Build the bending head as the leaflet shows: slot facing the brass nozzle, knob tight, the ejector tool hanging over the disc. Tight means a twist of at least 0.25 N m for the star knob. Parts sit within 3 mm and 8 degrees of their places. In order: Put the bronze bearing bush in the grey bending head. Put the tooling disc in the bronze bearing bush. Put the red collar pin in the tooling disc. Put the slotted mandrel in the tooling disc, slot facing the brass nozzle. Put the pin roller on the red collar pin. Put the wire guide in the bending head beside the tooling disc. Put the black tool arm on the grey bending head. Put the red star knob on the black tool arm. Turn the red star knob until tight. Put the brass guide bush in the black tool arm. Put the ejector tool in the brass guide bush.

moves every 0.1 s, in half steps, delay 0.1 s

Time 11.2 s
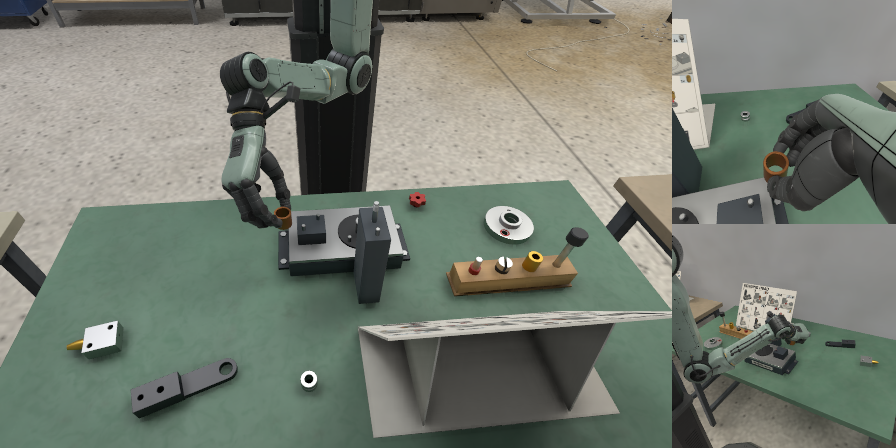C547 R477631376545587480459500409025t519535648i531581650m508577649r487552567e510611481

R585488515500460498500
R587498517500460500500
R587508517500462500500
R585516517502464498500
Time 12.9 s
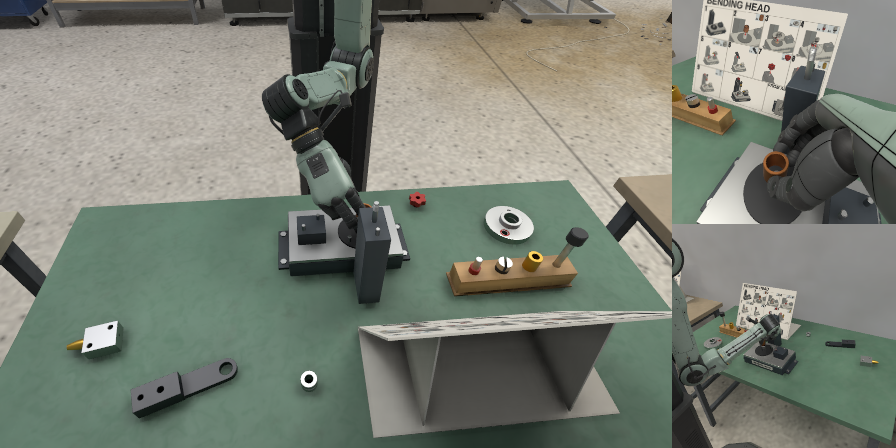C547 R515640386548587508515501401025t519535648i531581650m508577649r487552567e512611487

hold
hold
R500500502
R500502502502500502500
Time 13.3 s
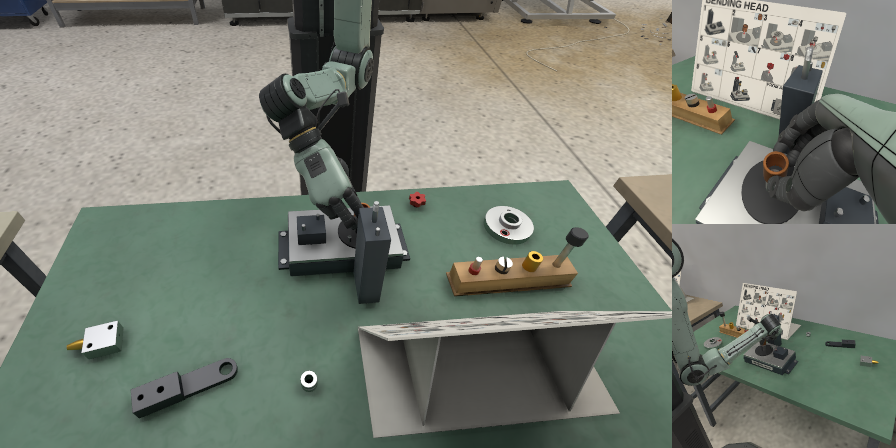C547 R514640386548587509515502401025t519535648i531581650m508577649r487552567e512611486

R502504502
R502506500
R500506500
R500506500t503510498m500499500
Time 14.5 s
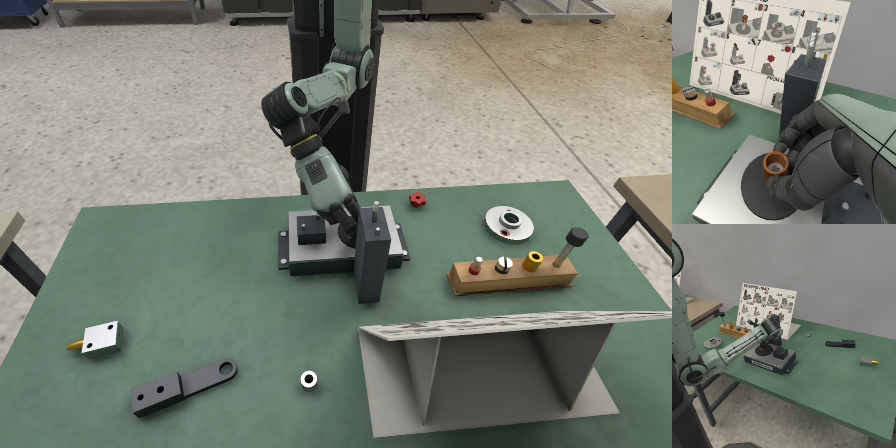C547 R514645386548587510515503401025t519535648i531581650m508577649r487552567e512610487

R500510500
R500510500
R500510500
R500510500
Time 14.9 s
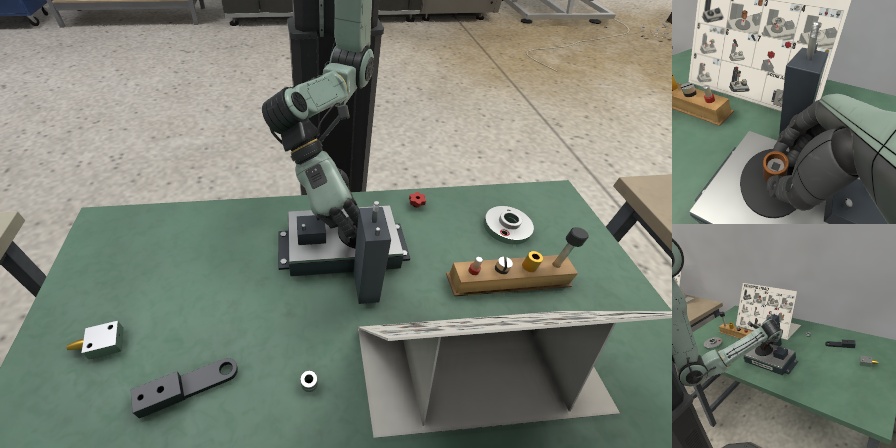C547 R514647386548587510515503401025t519535648i531581650m508577649r487552567e513610488

R500510500
R500510500
R500508500
R500506500
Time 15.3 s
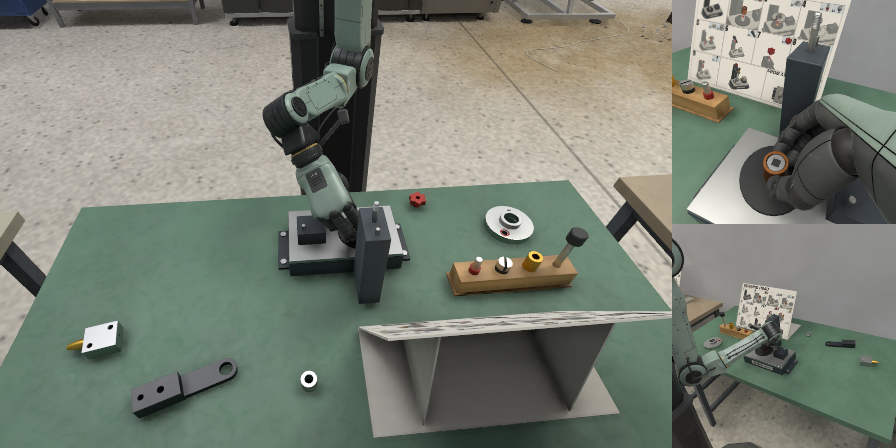C547 R514650386548587510515503401025t519535648i531581650m508577649r487552567e513610488

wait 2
Rt501508498i499494499
R500500500t500503500i500498500
Rt500499500i500501500m500501500
hold
Rt500499500i500501500m500502500
Ri500501500m500502500
Rt500497500i500503500m500504500
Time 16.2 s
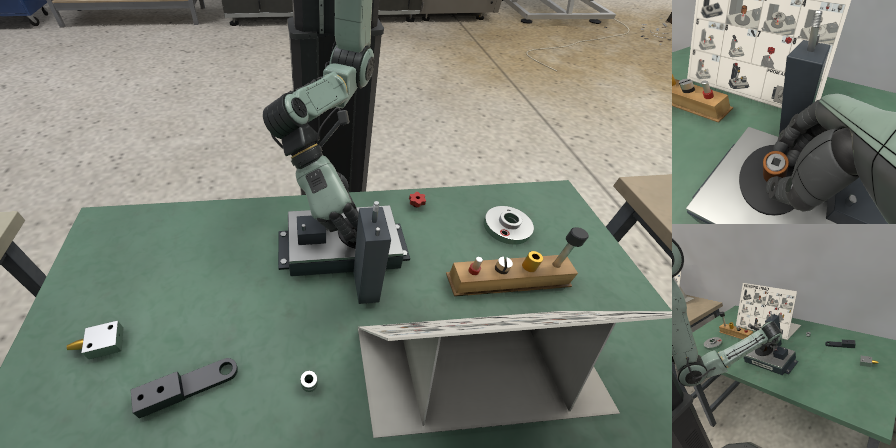C547 R514650386548587510515502401028t519533649i531583650m508578649r487552567e513610488

Rt501493500i500506500m500509501r500498503
Rt501490500i500509500m500514501r500497507
Rt500492500i500506500m500514501r500497508
Rt500495500i500502500m500506500r500499507
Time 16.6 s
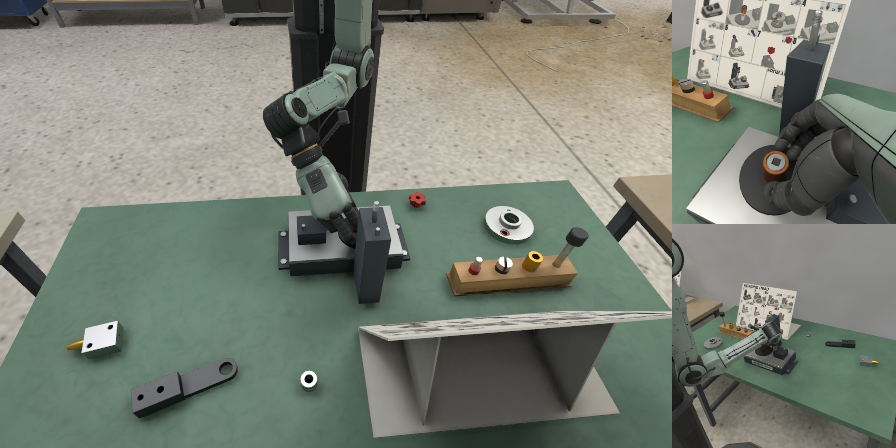C547 R514650386547587510515503401046t520525649i531591650m508590650r487549572e513610488

Rm500499500r500500505
R498496500r500500504
R492480500
R488464502500498500500t500499500i500501500m500501500
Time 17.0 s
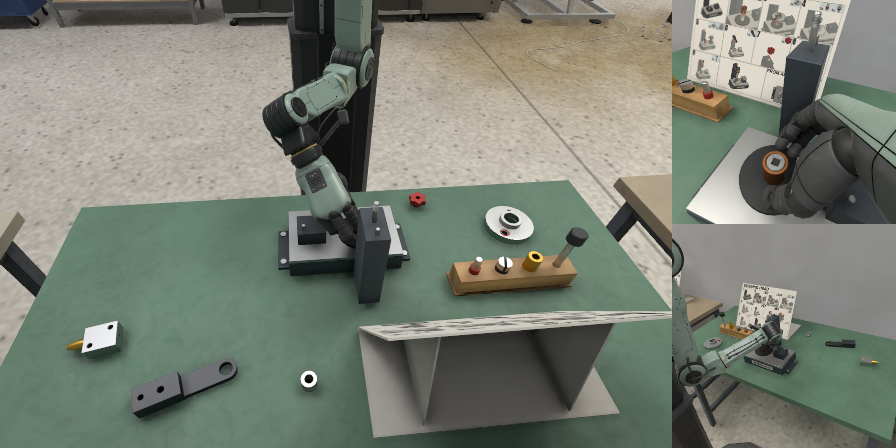C547 R514649386548587510515503401050t520522649i531591650m508591650r487549579e513610488

R496462512500490502500m500501500
R511468522500480504500t500498500
R525472531500472506500t500497500i500502500m500502500
R533476537500466506500t500498500m500501500
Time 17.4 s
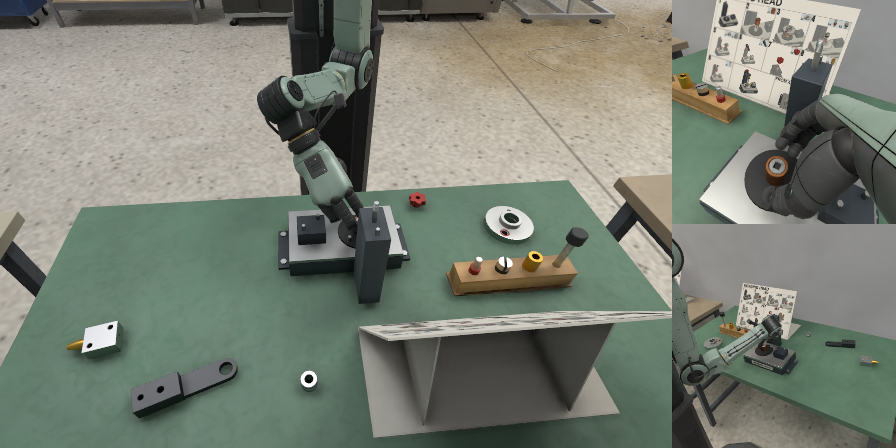C547 R514641390544589514525502403052t520521649i531592650m508592650r487549580e512611486

R539482539498464506500t500496500i500504500m500503500
R545484540498462506500t500499500i500501500m500501500
R549486536498462506500t500496500i500504500m500504500
R551488530496462504500t500499500i500501500m500501500
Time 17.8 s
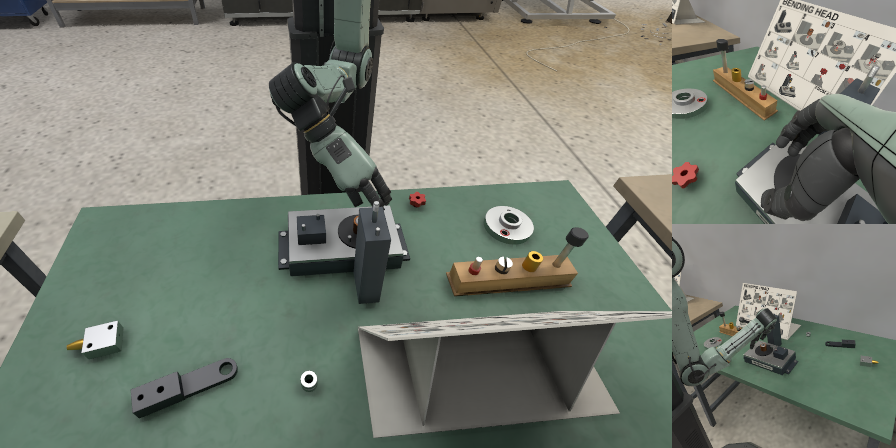C547 R522637399534591523550503414058t519518649i531595650m508595650r487549580e512611487

R555490526496464504500t500495500i500504500m500504500
R557494522496464504500t500499500i500501500m500501500
R559494520496464504500t500496500i500504500m500504500
R559494518496464504500t500499500i500501500m500502500
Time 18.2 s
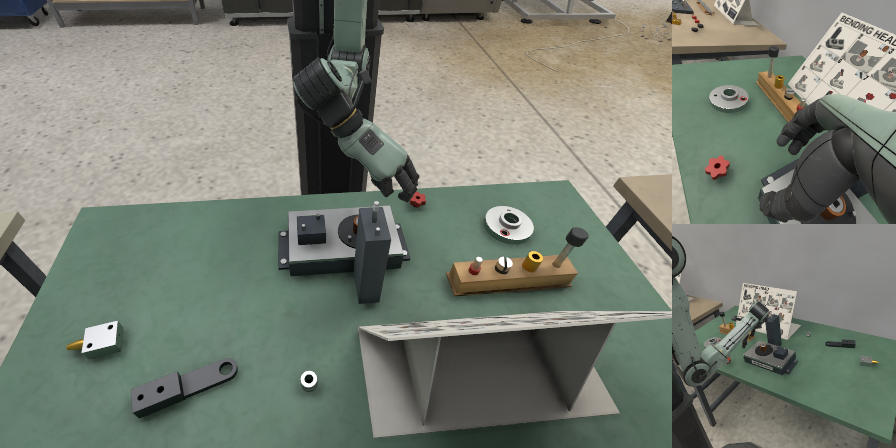C547 R534636405523593527572503431065t519514649i531598650m508598650r487549580e511611487

R561496516494464502500t500495500i500504500m500505500
R564498514494464502500t500498500i500501500m500501500
R564498512494464502500t500496500i500504500m500504500
R564498510494464500500t500498500i500502500m500501500
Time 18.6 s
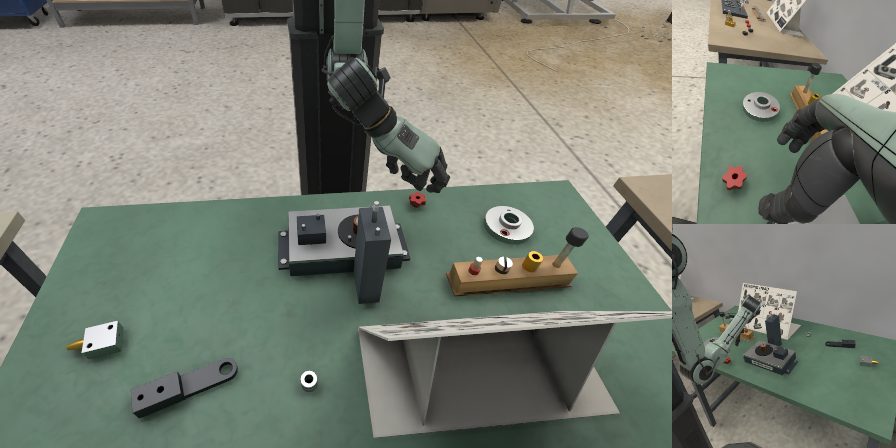C547 R547635408511595528588503453071t519511649i531601650m508602650r487549580e509611483

R566500510494464500500t500495500i500505500m500505500
R566500510494464500500t500498500i500502500m500502500
R564502508492464500500t500496500i500504500m500505500
R564504506492464498500m500502500
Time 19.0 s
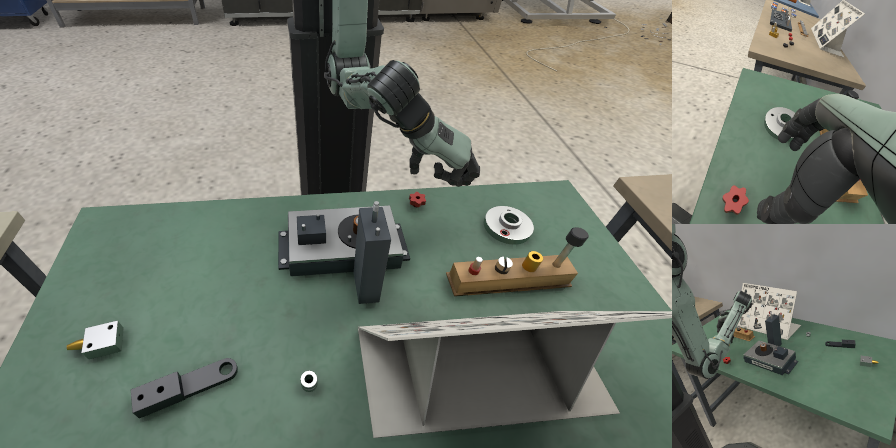C547 R561635411502597525598503480079t519507649i531605650m508605650r487549580e510611477

R564506504492464498500t500495500i500505500m500505500
R560508502494464498500t500498500i500502500m500502500
R558510500494464498500t500495500i500504500m500505500
R558512498492464496500t500497500m500502500
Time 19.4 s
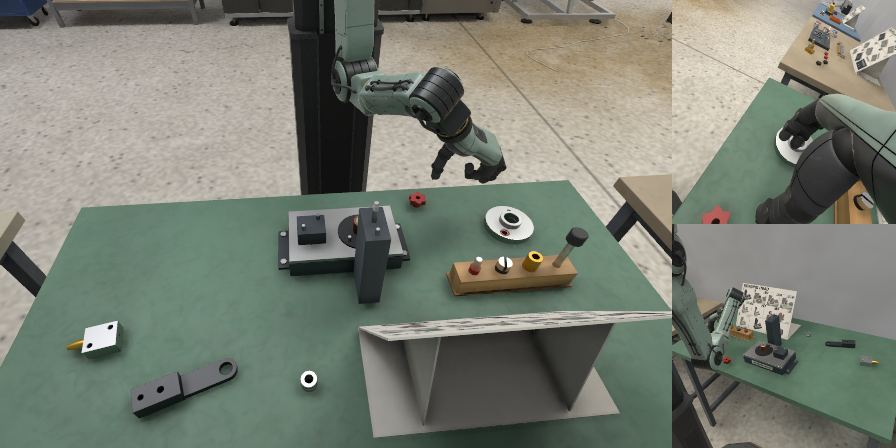C547 R574637412496598520600502508087t519503649i531609650m508610650r487549580e514610468

R556514496492464496500t500494500i500505500m500505500
R554516494494466496500t500498500i500503500m500502500
R552520494494466496500t500495500i500505500m500505500
R550522492492464496500t501498500i499503500m500503500
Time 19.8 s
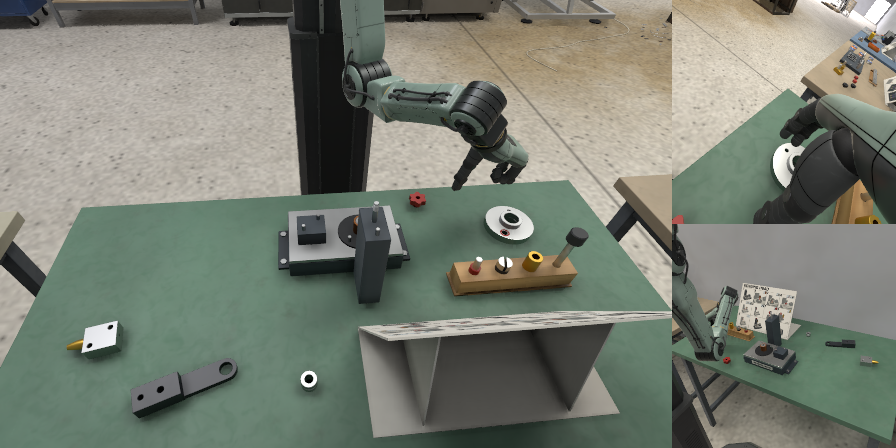C547 R586640411494599513594501535097t519498649i531614650m508614650r487549580e521608460

R548524490492464496500t501495500i499504500m500505500
R549526486494464494500t500498500
R547530484494464494500t500496500i500504500m500505500
R545532482494466494500m500503500
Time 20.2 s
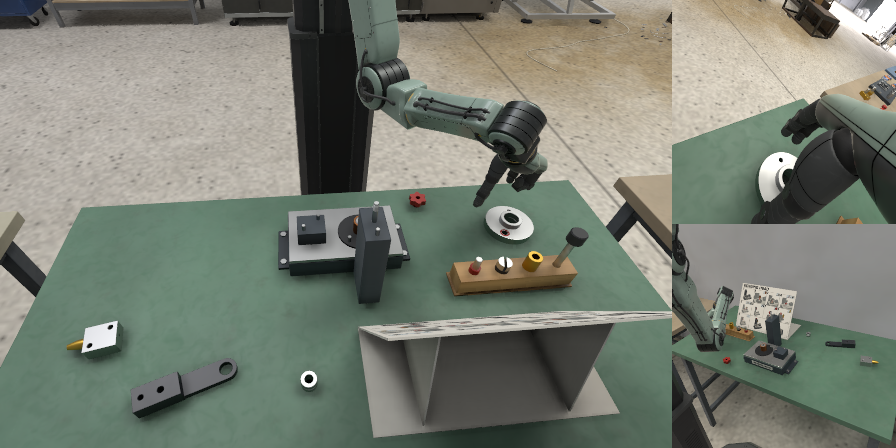C547 R597646408494600507580501560107t519493649i530620650m508619650r487549580e529605452

R543534482494466494500t500496499i500503499m500504500
R539534479494466494500
R535532479496468494500t500497499i500503499m500503500
R529526483496474494500t500499500i500505499m500501500
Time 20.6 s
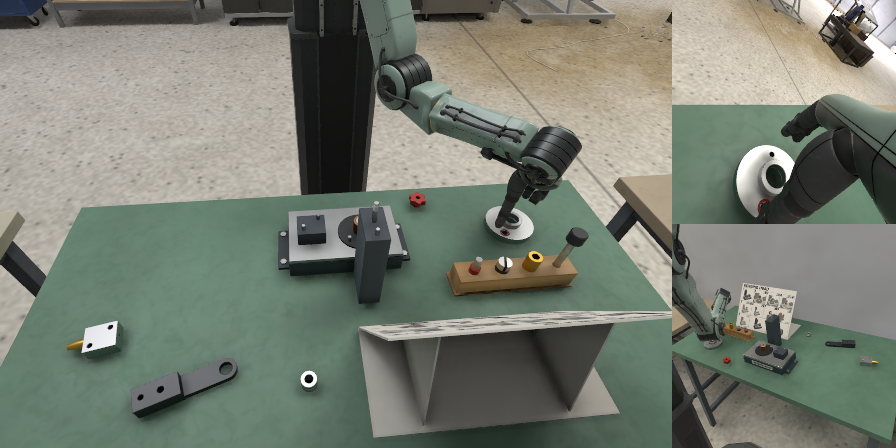C547 R606654403497600502562501579114t519489648i530619651m508624650r487549580e539599443

R520518489496482496500t500498500i501506499m500502500
R510510492498490496500t500499500
R504504496
hold
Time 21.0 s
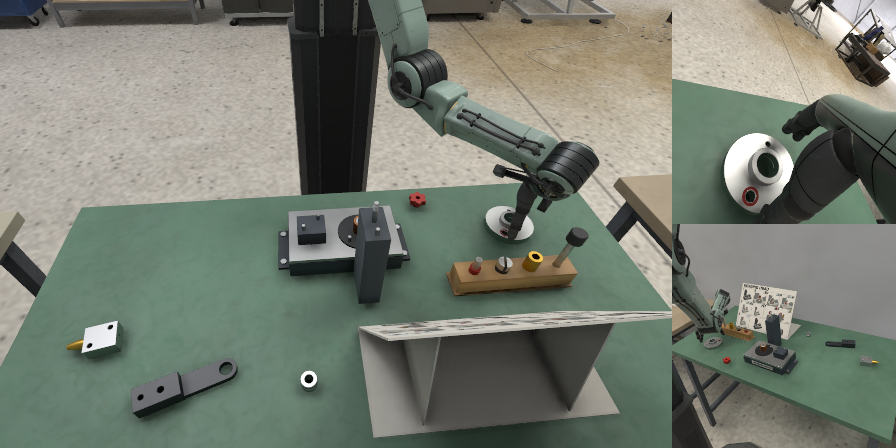C547 R610658401500600500552500586115t519487647i531624650m509626650r487549580e545595438

hold
R498502504500494500500i500502499
R496506506500486500500
R494510508500480500500
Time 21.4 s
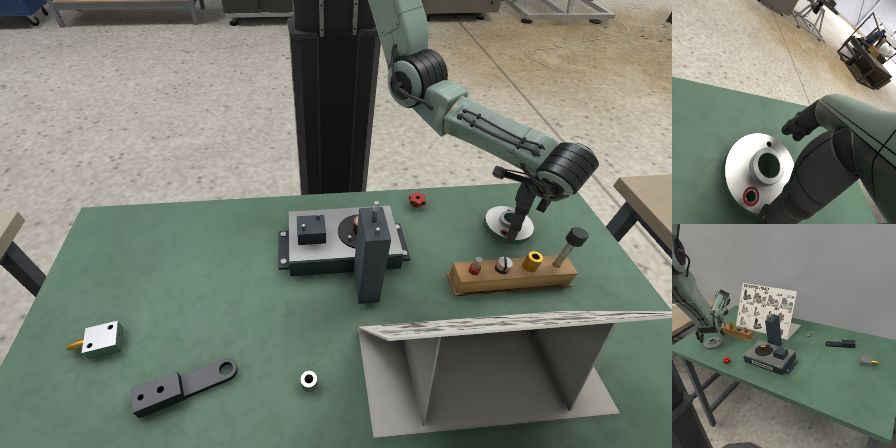C547 R610658401500600500549500587115t519487647i531622650m509626650r487549580e545594438

R494512508500478500500
R494518506500484500500
R496524504500492502500
R498526504
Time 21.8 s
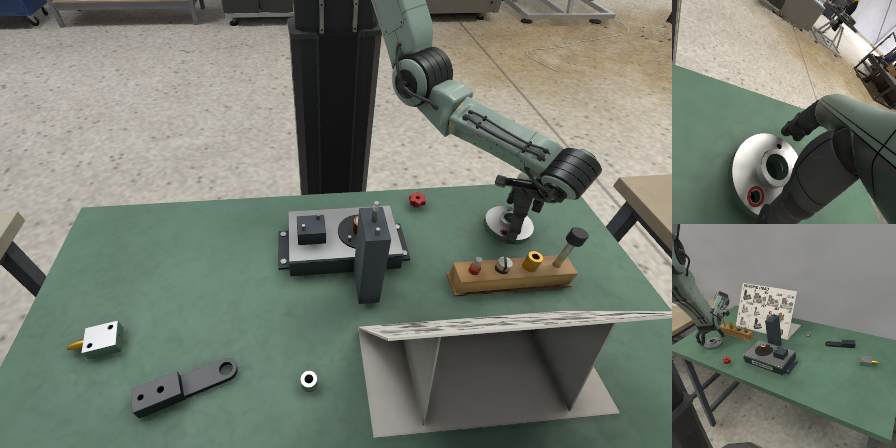C547 R609662403500600500537500593115t519487647i531620651m509626650r487549580e547593437

R500524502
R500514500
Ri500505498
R500500498i500506498
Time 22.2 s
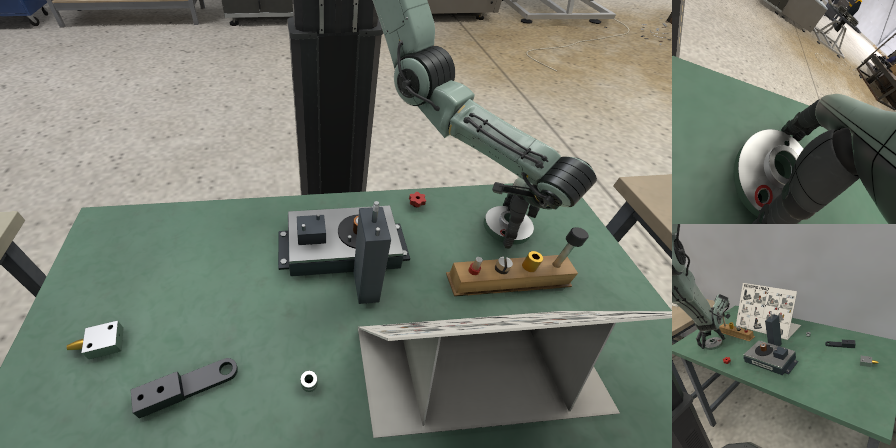C547 R609666403499600500536500593115t519487647i531622650m509626650r487549580e548592436

Rt500508501i500502499m500497499
Rt500511502m500493500
R500500500t500513501m500490500
Rt500501500m500489500
Rt500507502i500498501m500497501
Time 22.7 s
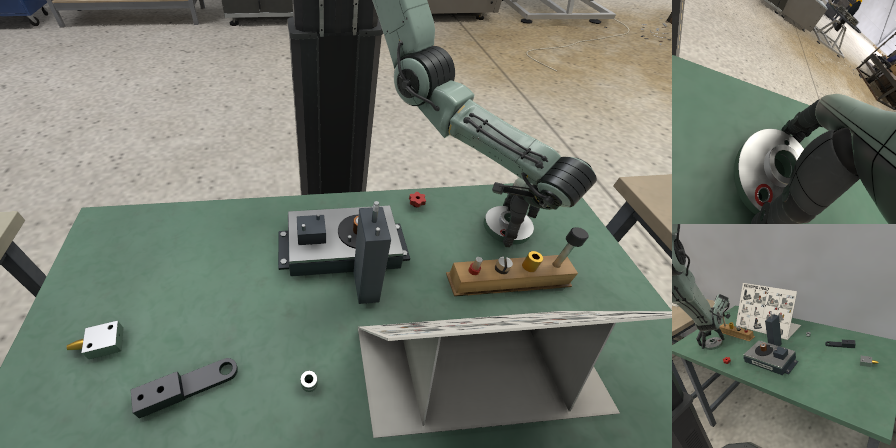C547 R609666403499600500536500593108t519493648i531622650m508620650r487549580e548592436

Rt501525503i499490503m500490501r500500497
Rt501543501i499483503m499483500r500500496
Rt502548499i499479504m499478499
Rt502546499r500500497
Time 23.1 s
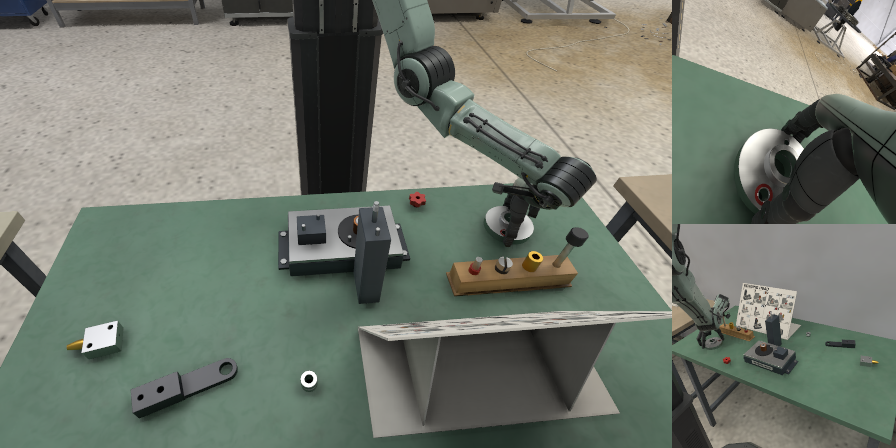C547 R609666403499600500536500593106t519495649i531621651m508619650r487549577e548592436

Rr500500497
R500500502r500500497
R500498502m500478499r500500497
Rr500501497
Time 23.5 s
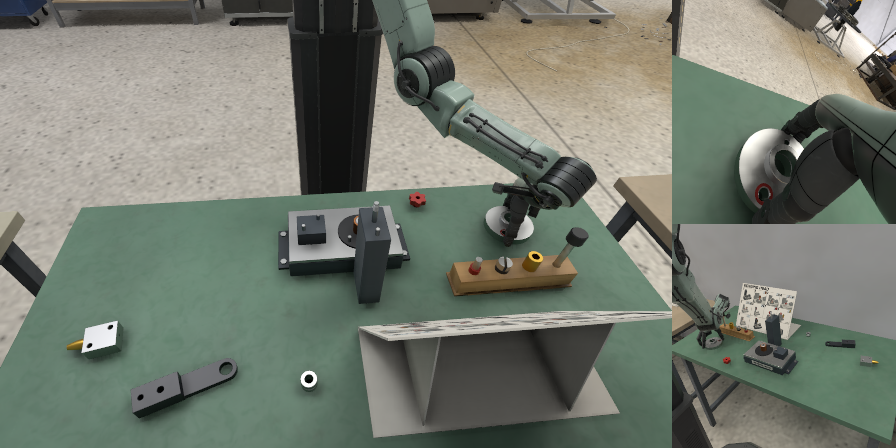C547 R609666403499600500536500593105t519496649i531621651m508619650r487549573e548592436

R500496500
Rr500501497
R500494502
R500492502
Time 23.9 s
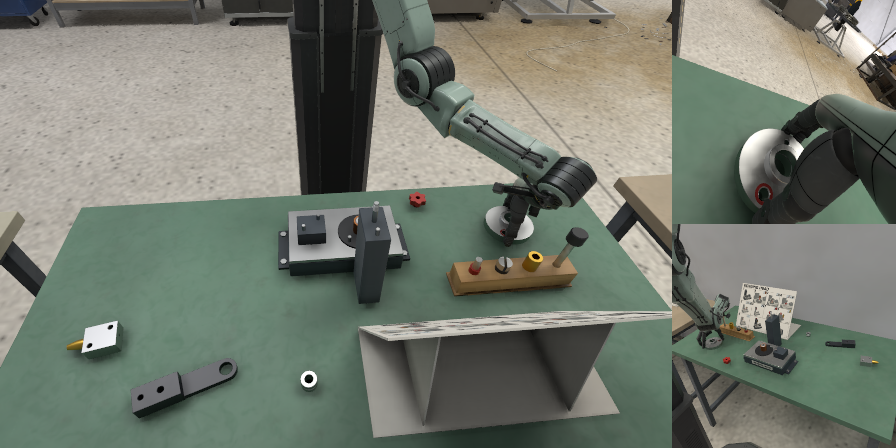C547 R609666403499600500536500593105t519496649i531621651m508619650r487550570e548592436

Rr499502499
R500490500
hold
R500488500
R500486500
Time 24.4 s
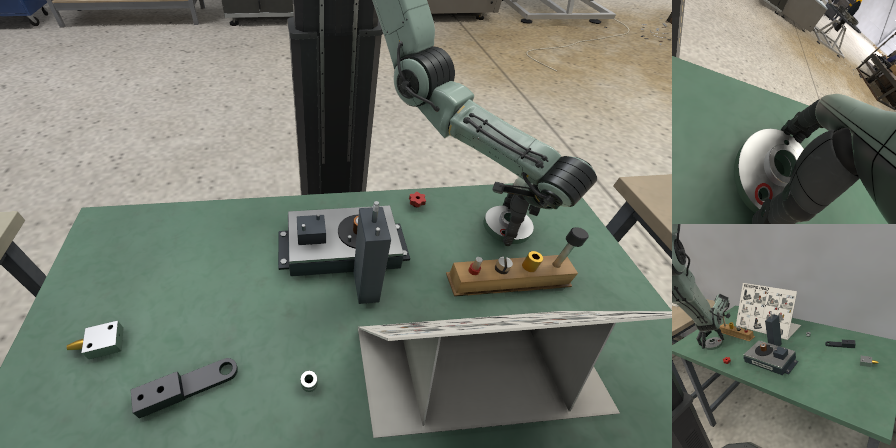C547 R609666403499600500536500593105t520496649i531621651m508619650r486552568e547593436

R500484500
R500480500
R500474502
R496470502498504498500
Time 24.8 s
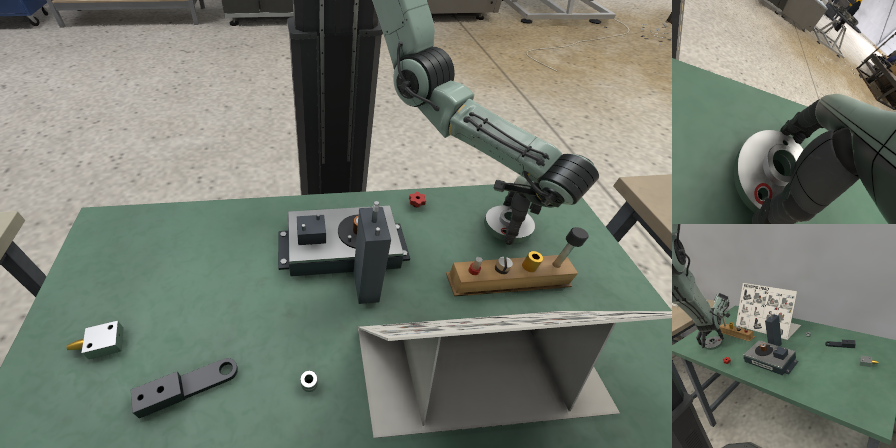C547 R609664403499600500536500593103t520497649i532619651m507619650r486552568e547593436

R488476510500510500500t502535494i499487499m500486498r500500499
R484474505500518502500t499481499i501492496m501495500r501497512
R480472505500526502500t498471501i501501494m501502501
R502508498500494500500t498470502i501509497m501508501
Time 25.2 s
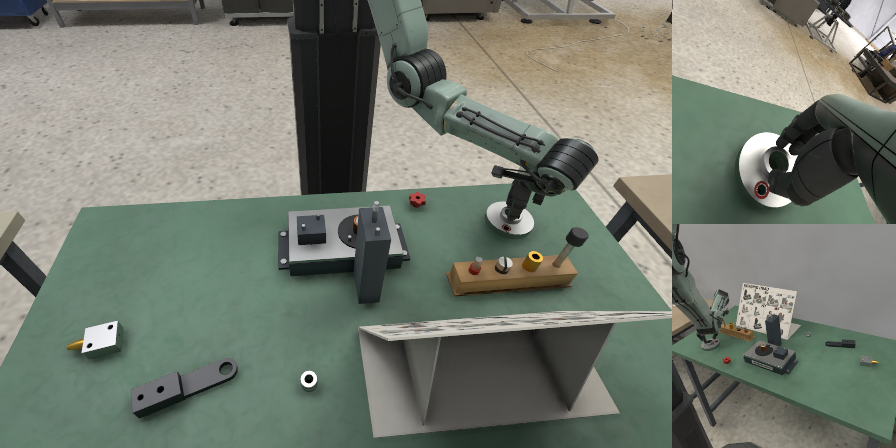C547 R607657404500600500543500590039t521538647i530596653m508596649r486551570e544596439

R512522496t499482500i500511499m500511500r500500503
Rt500490500i500507501
hold
hold
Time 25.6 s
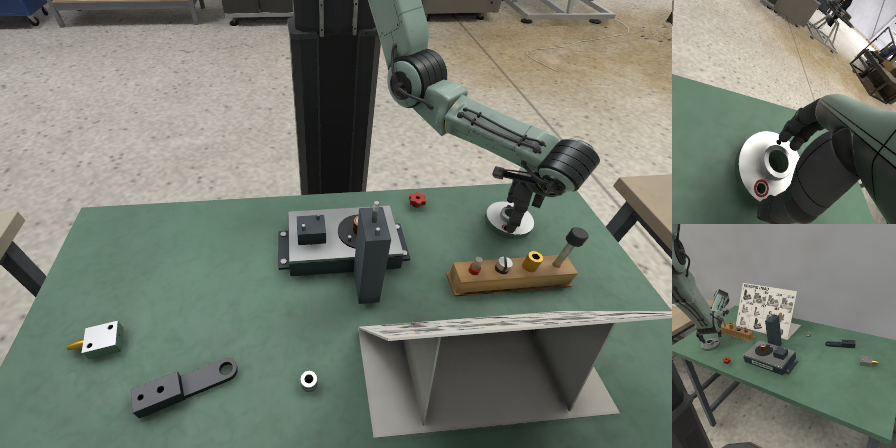C547 R608658403500600500541500591082t519506649i531607650m508607650r487549580e545595439

R498492502t500498500i500501500m500502500
R504486504500498500500t500498500i500502500
R512484506t500495500i500506500m500506500
R516482507500498500500t500498500i500502500m500502500
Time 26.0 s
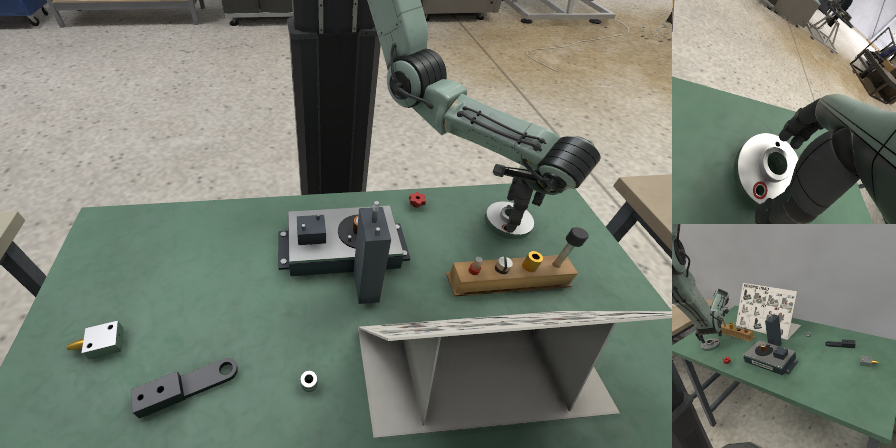C547 R608656404500600500540500592088t519503649i531609650m508609650r487549580e545595439

R516488509502496500500t500496500i500504500m500505500
R514496509502496500500m500503500
R510506506500496500500t500495500i500506500m500506500
R510514504t500498500i500502500m500502500
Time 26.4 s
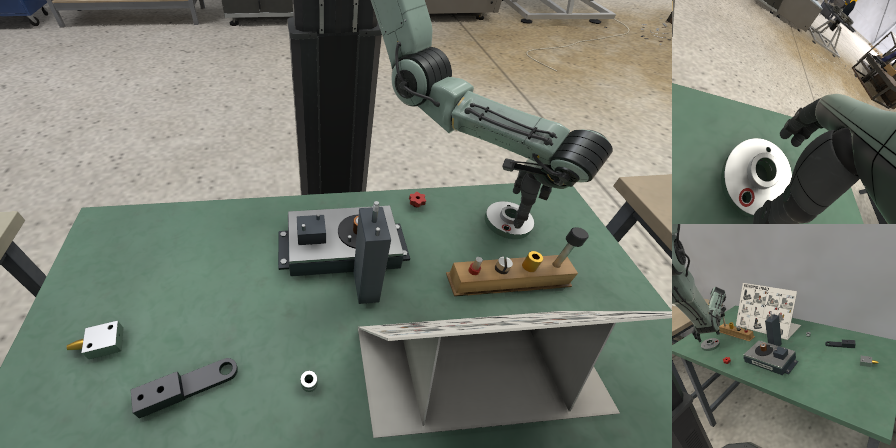C547 R612654406500600500538500593097t519498649i531614650m508614650r487549580e547594438

R508516502500498500500t500496500i500504500m500504500
R504512502t500494499i500506500m500506500
R500506502t500492498i500507499m500508500
Ri500505499
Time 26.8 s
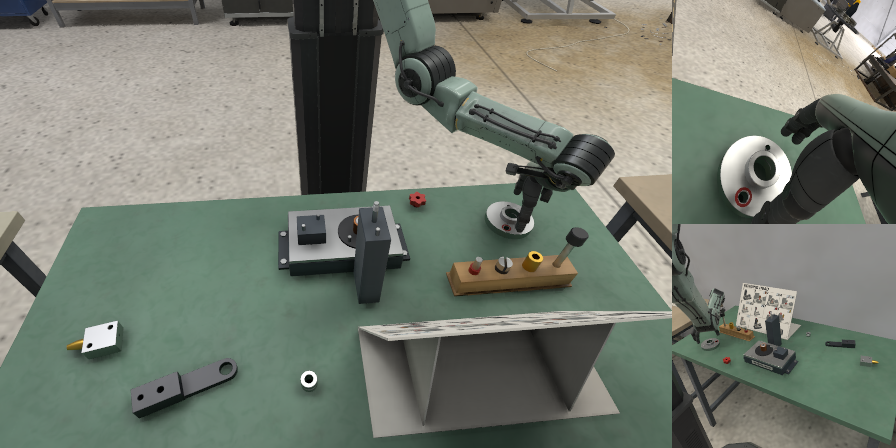C547 R613657406500600500536500593109t519492649i531621650m508620650r487549580e548593438

hold
R500500500
hold
R500502500
R492512502
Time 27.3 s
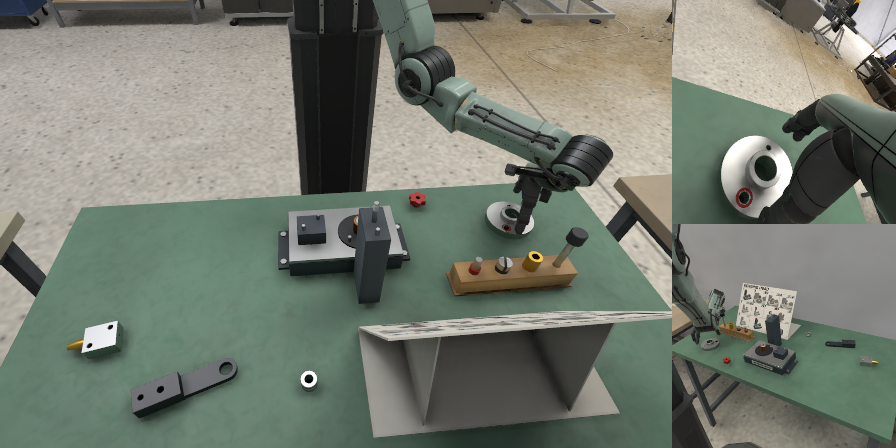C547 R613657406500600500536500593115t519487647i531626649m508625650r487549580e548593438

R486524505
R488530506
R494528502
R498526500
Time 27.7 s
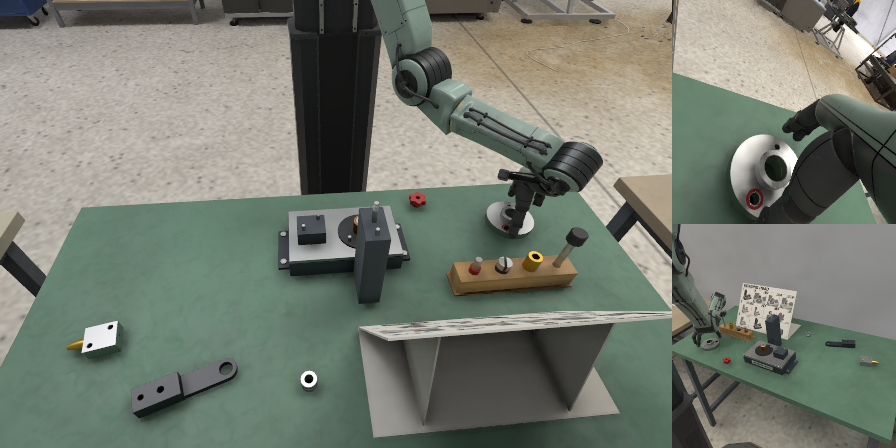C547 R611662407500600500536500593115t519487647i531626649m508625650r487549580e547594439

R500522500
R498512500
hold
R500500500
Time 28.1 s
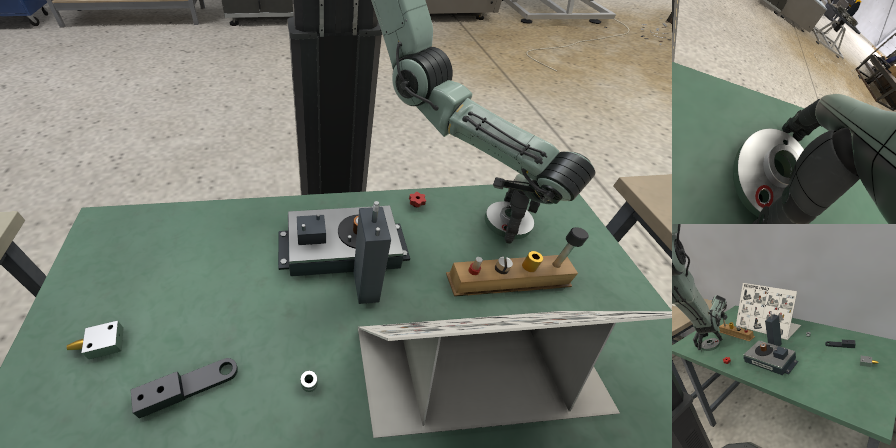C547 R611666407500600500536500593115t519487647i531626649m508625650r487549580e547594439

Rt500507501i500498500m500498500
Rt500511502i499495501m500495500
Rt500513501i500492500m500491500
Rt500502500i500491500m500490500
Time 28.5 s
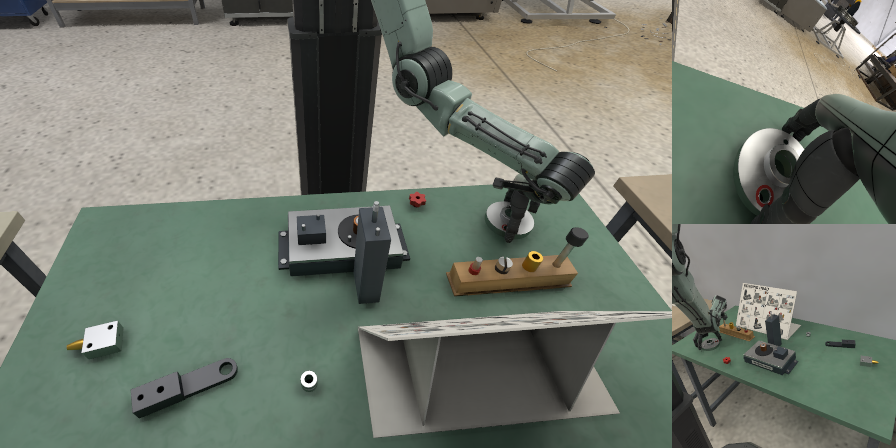C547 R611666407500600500536500593112t519492648i531623650m508623650r487549580e547594439

Ri500500501m500489500
Rt500517502i499492502m500493500r500500498
Rt501536502i499484503m500487501r500500496
Rt502552498i498476502m500480500
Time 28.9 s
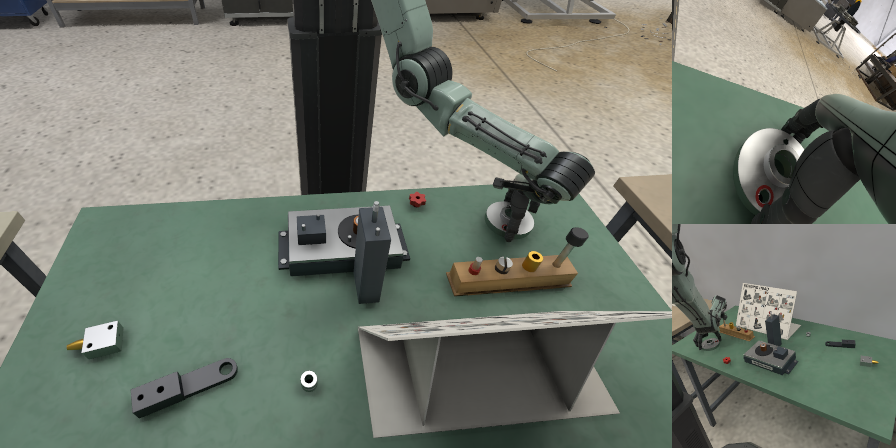C547 R611666407500600500536500593107t519493648i531620651m508617650r487549580e547594439

Rt502550498m500479499r500500496
Rr500500497
Rm500478499r500500497
Rr500500497
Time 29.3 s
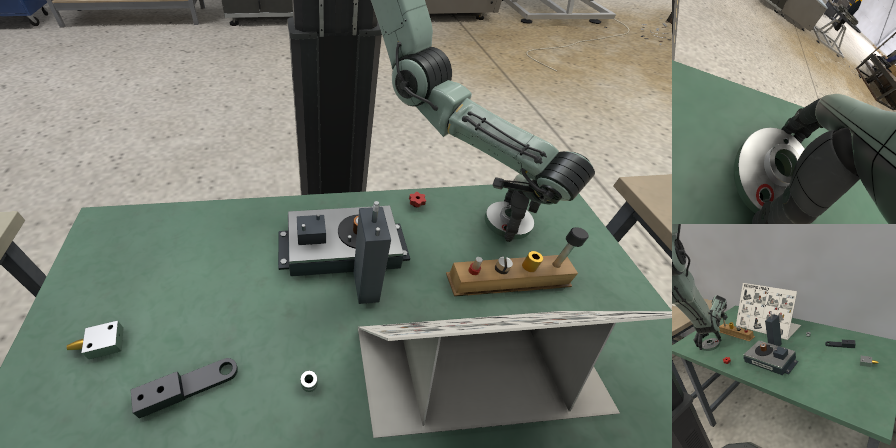C547 R611666407500600500536500593104t519496649i531619650m508618650r487549574e547594439

R500498502
R500496502r500501497
hold
R500494502r500501497
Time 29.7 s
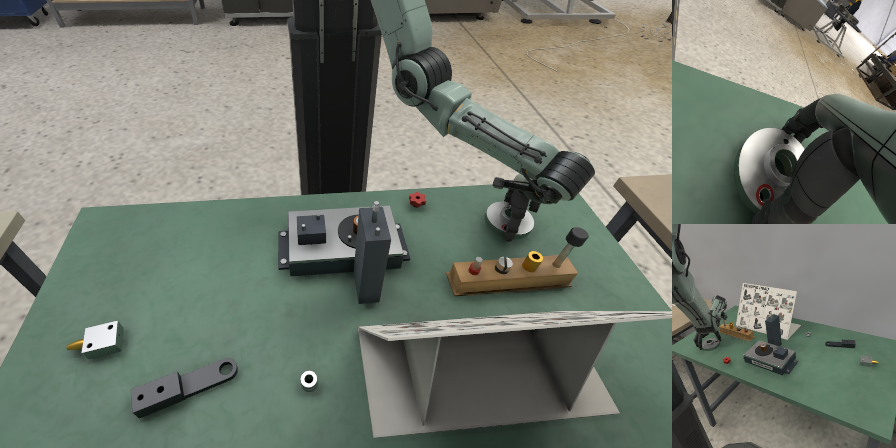C547 R611666407500600499536500593104t519496649i531619650m508618650r487549571e547594439

hold
R500492500r500501498
R500490500
hold
R500488500
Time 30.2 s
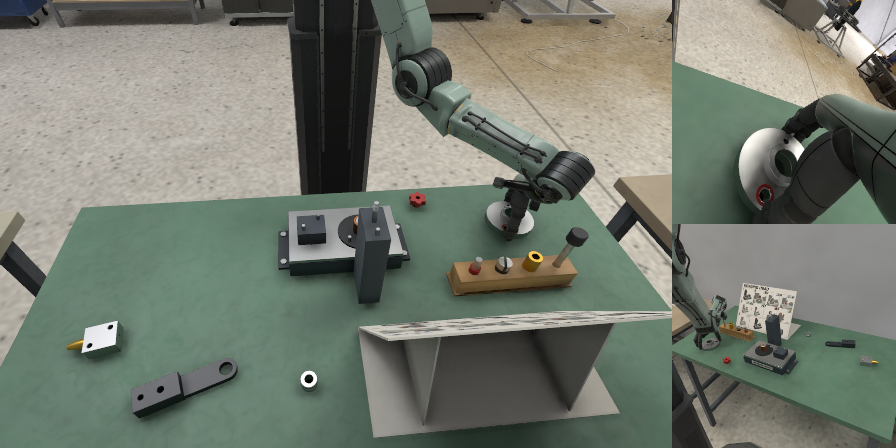C547 R611666407500600500536500593104t519496649i531619650m508618650r487551568e547594439

hold
R500488500
R500486500
R500482500
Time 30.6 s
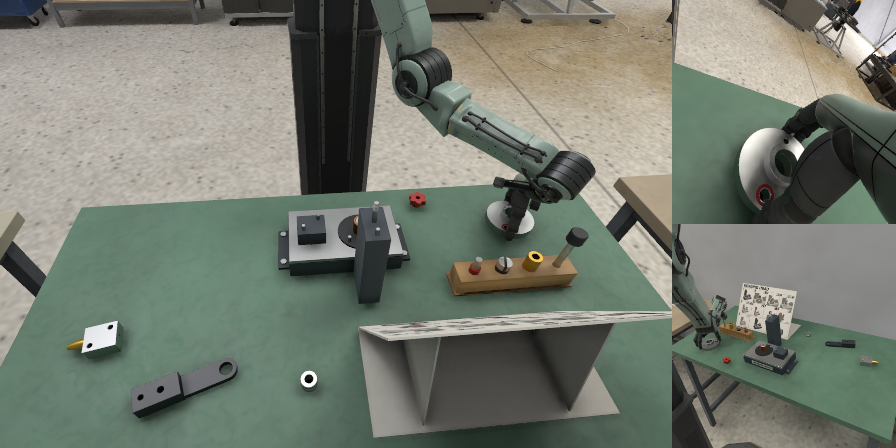C547 R611666407500600500536500593104t519496649i531619650m508618650r487551567e547594439

R500478502
R500474502
R506464510500502500500
R517466525500510500500
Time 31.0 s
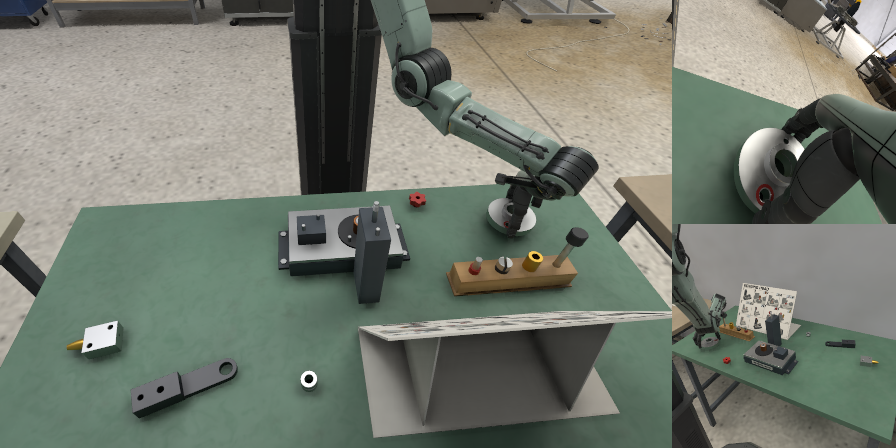C547 R611663407500600500536500593104t519496649i531619650m508618650r487551567e547594439

R528476543500518500500
R540484560500524500500
R542482564500530498500
R532480557502536498500
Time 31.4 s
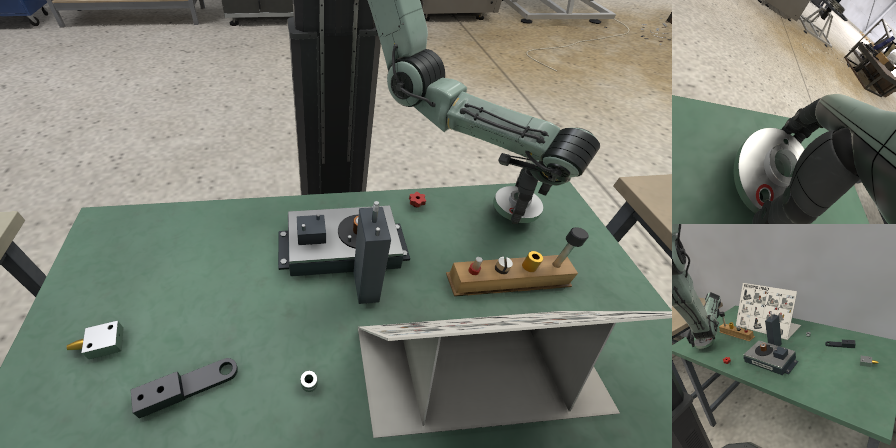C547 R617659416500600499548501588104t519496649i531619650m508618650r487551567e545598446

R516478543502538498500
R499478522500538498500
R490480508500538498500
R486482501500538498500
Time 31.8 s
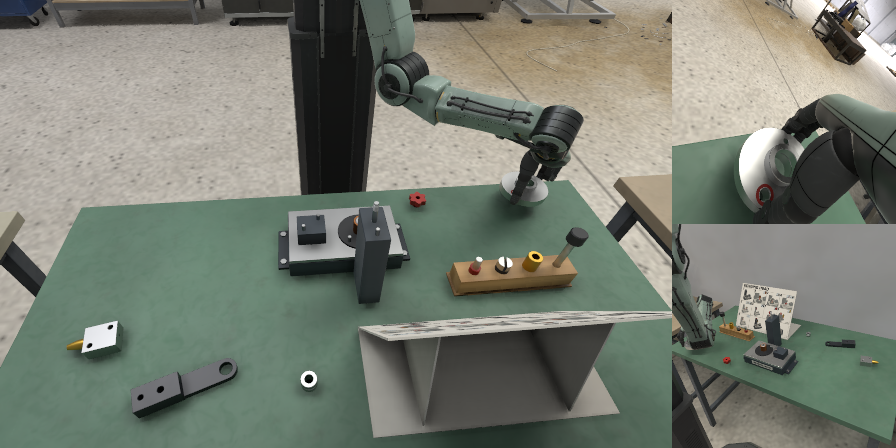C547 R621656425500600500570500571104t519496649i531619650m508618650r487551567e538603455

R484482499500538498500
R482482497500538500500
R480480495500538500500
R478480493498536500500
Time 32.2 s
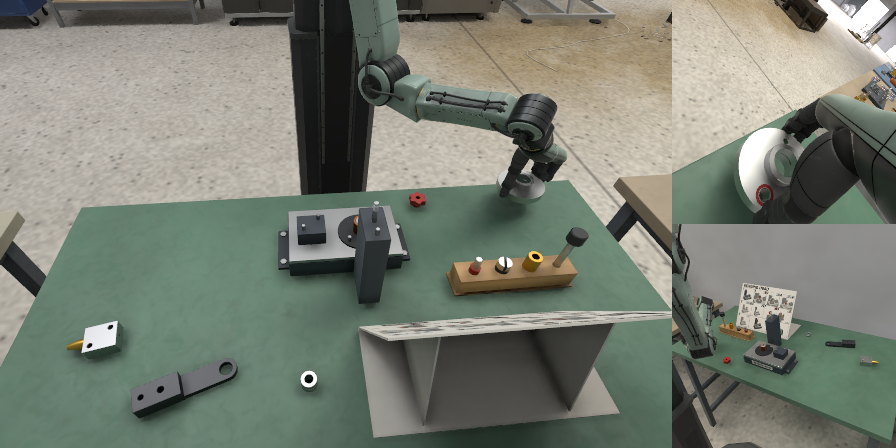C547 R618654425500600500588500548104t519496649i531619650m508618650r487551567e530607462

R476480493498536500500
R476480491500538498500
R474480491500538498500t503548497i497476502r499501500
R472480489498536500500
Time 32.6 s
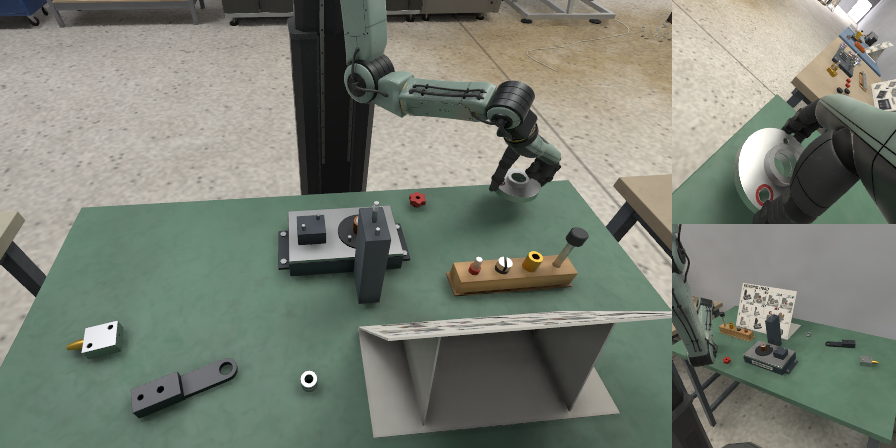C547 R614651423501600499598500520104t519496649i531619650m508618650r487551567e522609469

R470480487498536502500
R470478487500538500500
R470478487500538500500
R468480487498538500500
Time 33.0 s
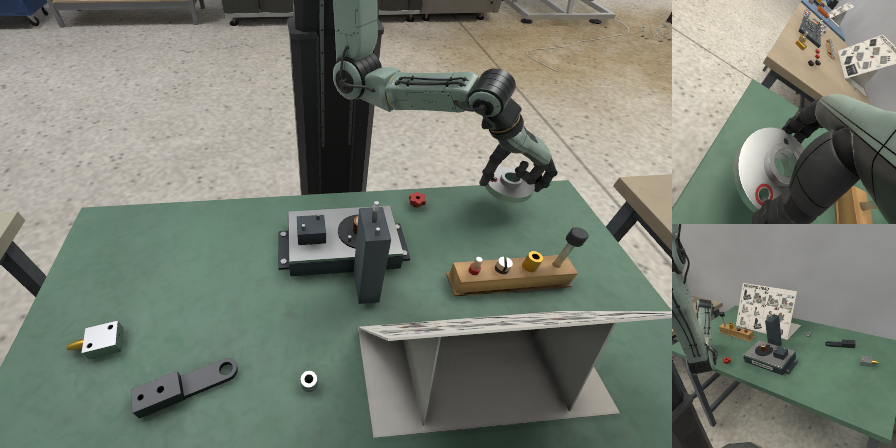C547 R607649420500600499600500491104t520496649i531620650m508618650r486552567e515610475

R468480487498536500500
R468480487498536500500
R468482487498538502500
R468482487500538502500
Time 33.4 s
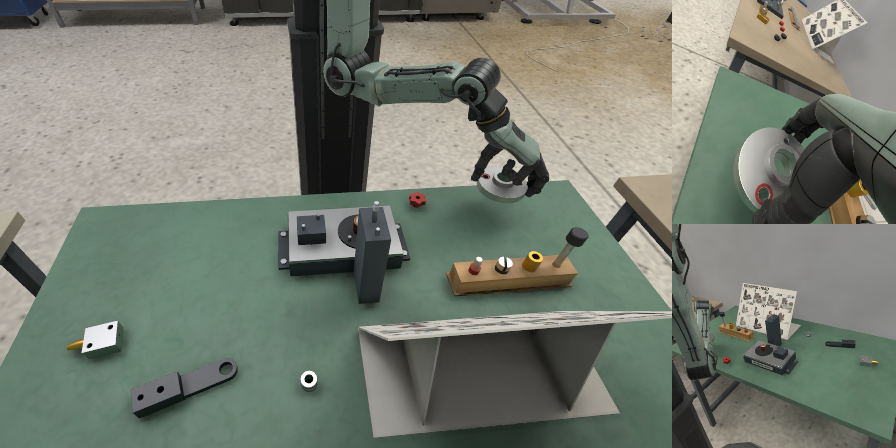C547 R601646417500600499593500463104t520496649i531620650m507618650r486552567e509611480

R470482487500536500500t501547497m501477499
R470482489498536500500
R468484489498538502500
R466482487498538502500
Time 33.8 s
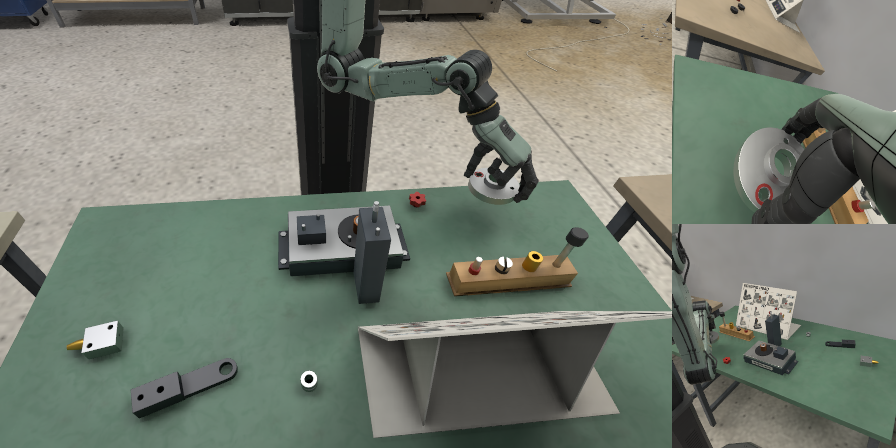C547 R594644414499600499578500438104t520496649i531620650m508618650r486552567e505611484

R461482485500538502500
R449480482500536500500
R441478478498536500500
R437480478500538502500t500547498
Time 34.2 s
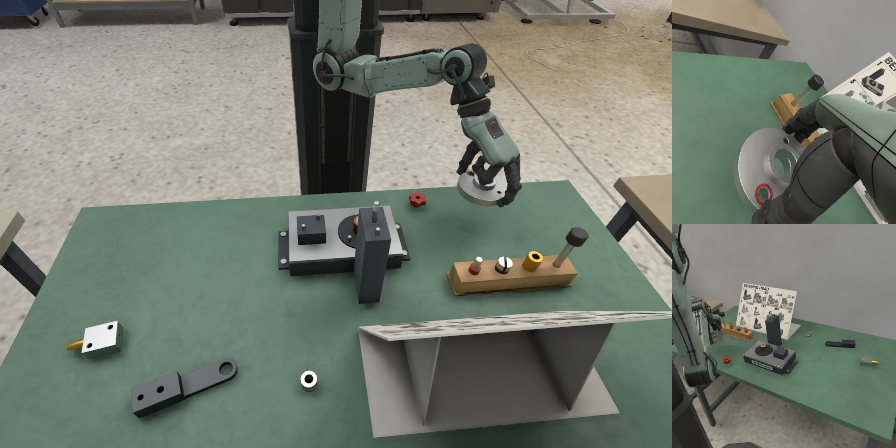C547 R585642410498600499557500418103t520496649i531620650m508618650r486552567e502610486

R437482478500538502500
R437482478500538502500
R437482478500538502500
R437484480498536502500
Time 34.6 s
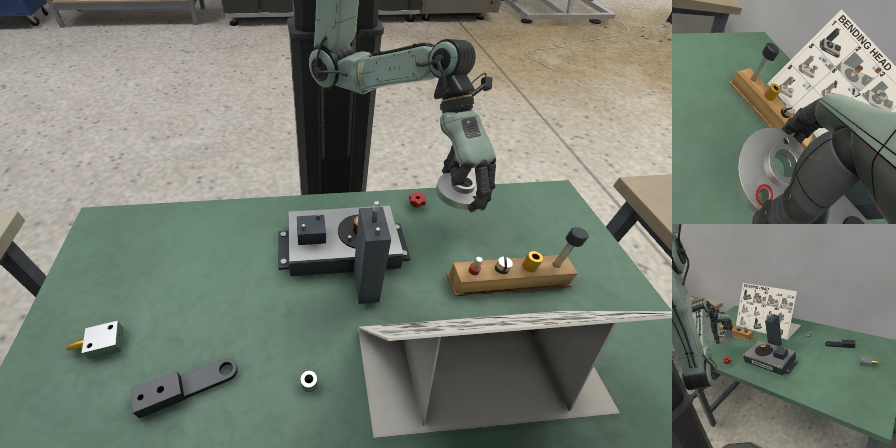C547 R571639405498600500531501405104t519496649i531619650m508618650r486552567e500610489

R435486480500536502500
R435486480500538502500
R437484480500538502500
R435486480500538504500
